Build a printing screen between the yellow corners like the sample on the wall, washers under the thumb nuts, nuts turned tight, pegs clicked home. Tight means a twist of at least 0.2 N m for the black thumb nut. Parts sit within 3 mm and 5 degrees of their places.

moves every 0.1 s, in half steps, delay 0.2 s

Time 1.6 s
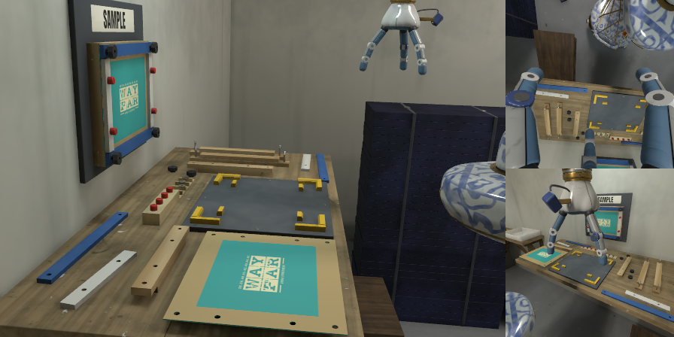C516 R591521562501600500451500413142t500418647i571541647m429541647e650444507

hold
R500494500
R500480500e500482500
R500464500e500464500
R500454500e500456500
R500452500e500458500
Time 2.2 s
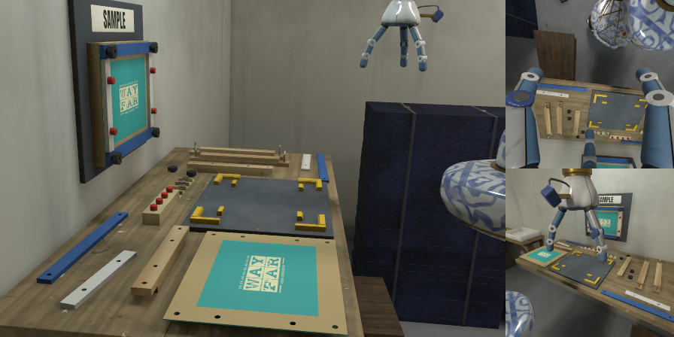C516 R591518562501600500451500413142t500418647i571541647m429541647e650443507

R500456500e500458500
R500468500e498458500
R500486500e498474500
hold
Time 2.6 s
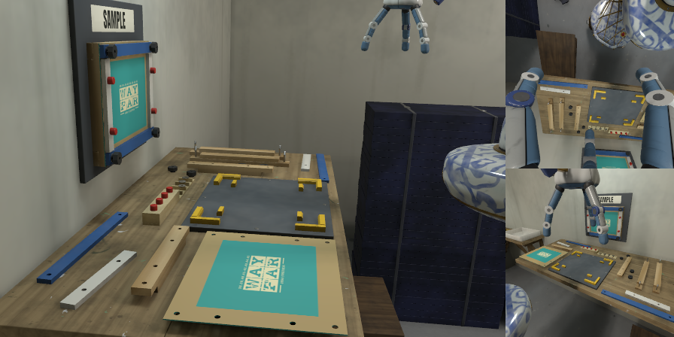C516 R591509562501600500451500413142t500418647i571541647m429541647e650433507

hold
hold
hold
R500498500
B504500505
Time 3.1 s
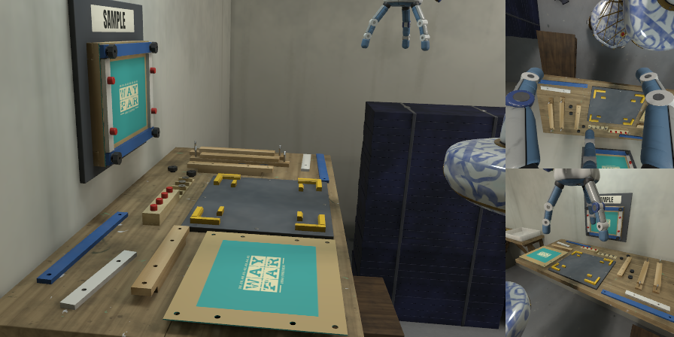C516 R591508562501600500451500413142t500418647i571541647m429541647e649430507

B511499513
B520498523
B528497532
B534497540
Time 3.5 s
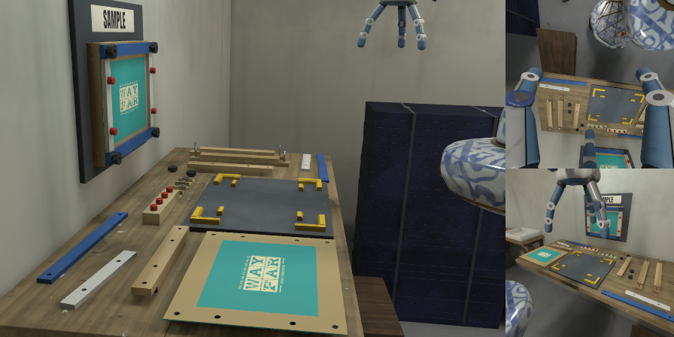C516 R587507561501600500453500412142t500418647i571541647m429541647e648430508

B538498546
B542498550
B544497552
B543497551
